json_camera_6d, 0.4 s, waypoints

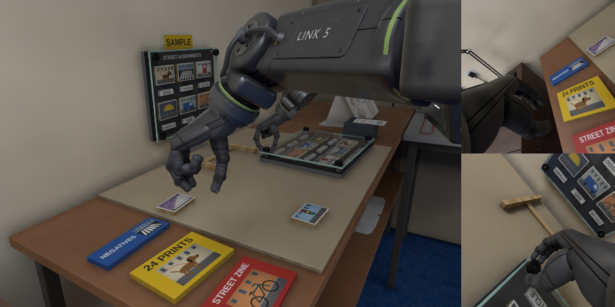R 117 -20 1090, 2 95 32, -94 -9 32, 24, tips 13 21 104, 20 57 105, 4 58 106, -8 36 48, -18 35 43. L -41 42 474, 2 95 32, 95 8 -29, 25, tips 12 -20 104, 20 -58 106, 5 -59 105, -8 -34 55, -18 -33 50. Base. Camera 394, -2 -95 -32
{"right": {"position": [0.117, -0.020, 1.090], "rotation": [-0.331, 0.311, -0.891, -0.943, -0.087, 0.321], "gripper": 0.024, "thumb": [0.013, 0.021, 0.104], "index": [0.020, 0.057, 0.105], "middle": [0.004, 0.058, 0.106], "ring": [-0.008, 0.036, 0.048], "little": [-0.018, 0.035, 0.043]}, "left": {"position": [-0.041, 0.042, 0.474], "rotation": [0.301, -0.313, 0.901, 0.953, 0.080, -0.291], "gripper": 0.025, "thumb": [0.012, -0.020, 0.104], "index": [0.020, -0.058, 0.106], "middle": [0.005, -0.059, 0.105], "ring": [-0.008, -0.034, 0.055], "little": [-0.018, -0.033, 0.050]}, "base": [0.000, 0.000, 0.000]}

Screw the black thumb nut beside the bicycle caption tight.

{"right": {"position": [0.117, -0.024, 1.088], "rotation": [0.165, 0.315, -0.935, -0.986, 0.085, -0.145], "gripper": 0.032, "thumb": [0.013, 0.017, 0.104], "index": [0.020, 0.061, 0.105], "middle": [0.005, 0.061, 0.106], "ring": [-0.008, 0.034, 0.054], "little": [-0.017, 0.032, 0.048]}, "left": {"position": [-0.041, 0.042, 0.474], "rotation": [0.301, -0.313, 0.901, 0.953, 0.079, -0.291], "gripper": 0.025, "thumb": [0.012, -0.020, 0.104], "index": [0.020, -0.058, 0.106], "middle": [0.005, -0.059, 0.105], "ring": [-0.008, -0.034, 0.055], "little": [-0.018, -0.033, 0.050]}, "base": [0.000, 0.000, 0.000]}
